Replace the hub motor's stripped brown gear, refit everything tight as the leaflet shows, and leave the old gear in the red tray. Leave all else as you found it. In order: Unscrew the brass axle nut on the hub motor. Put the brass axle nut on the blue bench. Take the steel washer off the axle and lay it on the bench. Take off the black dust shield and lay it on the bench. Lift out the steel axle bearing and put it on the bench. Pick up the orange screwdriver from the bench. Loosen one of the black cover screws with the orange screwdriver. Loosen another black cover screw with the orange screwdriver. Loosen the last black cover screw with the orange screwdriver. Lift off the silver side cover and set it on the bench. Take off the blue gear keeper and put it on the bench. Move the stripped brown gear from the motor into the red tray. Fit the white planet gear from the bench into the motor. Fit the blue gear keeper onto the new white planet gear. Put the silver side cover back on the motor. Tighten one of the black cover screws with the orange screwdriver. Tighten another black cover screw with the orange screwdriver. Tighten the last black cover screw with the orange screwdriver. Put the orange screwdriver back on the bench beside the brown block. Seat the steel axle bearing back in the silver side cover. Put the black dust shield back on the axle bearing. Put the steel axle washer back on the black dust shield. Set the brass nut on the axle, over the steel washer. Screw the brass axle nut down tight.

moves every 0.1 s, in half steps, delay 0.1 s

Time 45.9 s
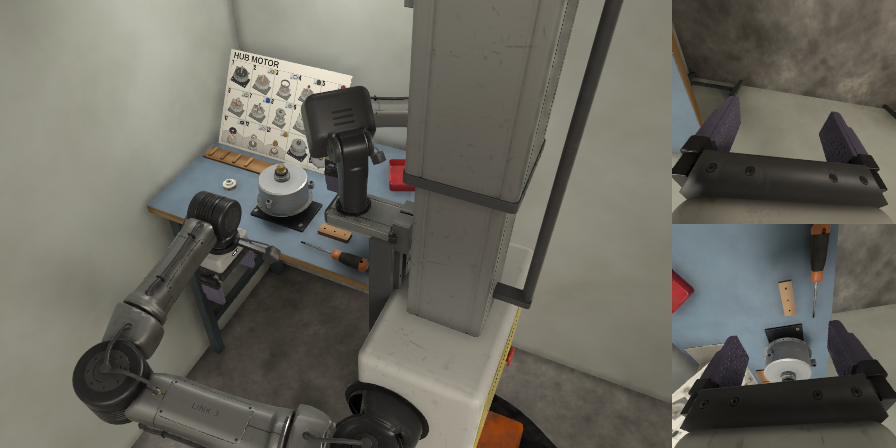C544 R497727529500600500454500411094e577694535 L439721443500600500455500411094e411687367

hold
B500499497
B500498491
B500495481
B500492471
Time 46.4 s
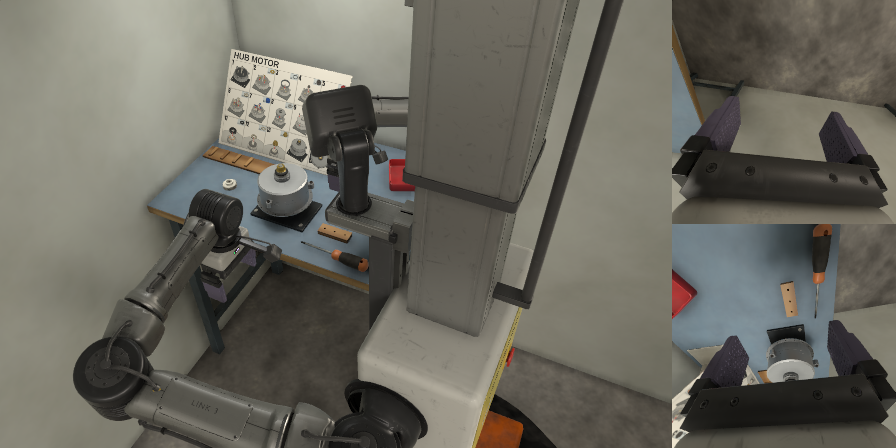C544 R502728532500600500451500413094e581693535 L441721447500600500451500413094e411687371

B500489461
B501487452
B502485445
B502483437
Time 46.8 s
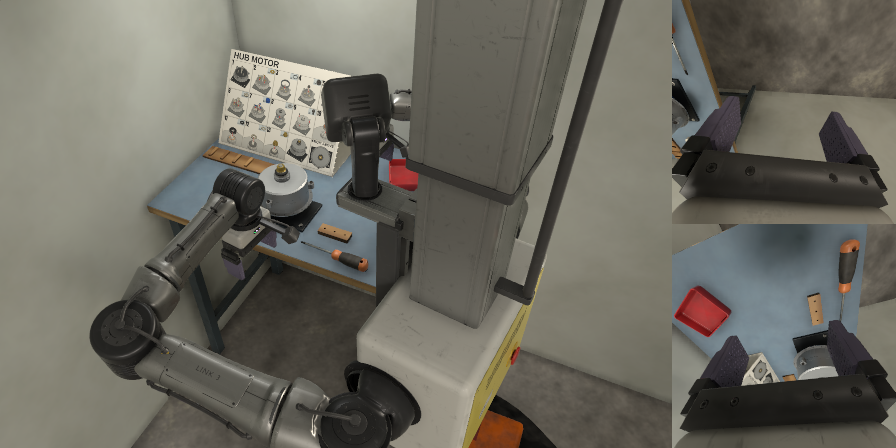C544 R522727539500600500441500419094e603694532 L452721463500600500441500419094e413687393

B502481431
B504479426
B506478422
B508477419
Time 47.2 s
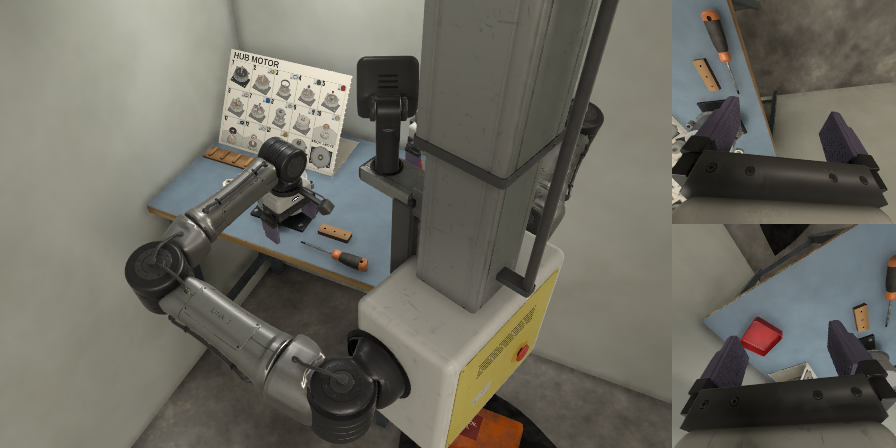C544 R558727547500600500425500434094e635694523 L473721488500600500425500434094e420687427

B509477416
B510477416
B512478416
B513480418
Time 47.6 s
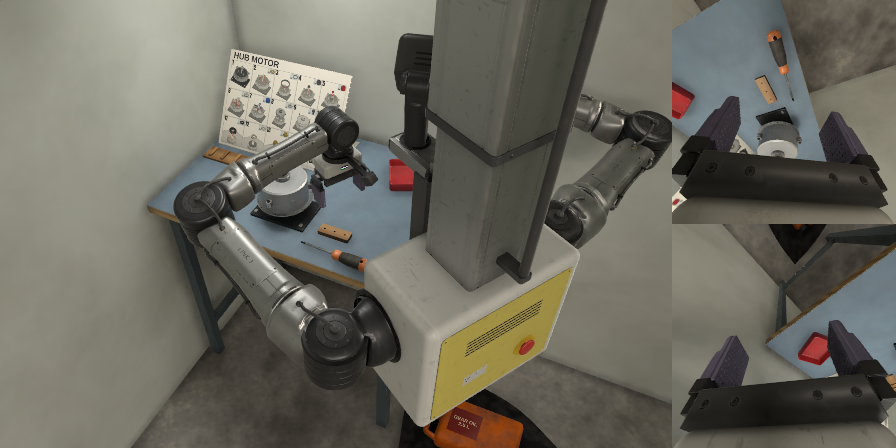C544 R598727549500600500411500454094e667694506 L501721512500600500411500454094e435687466

B513481422
B513483425
B514486431
B513488437
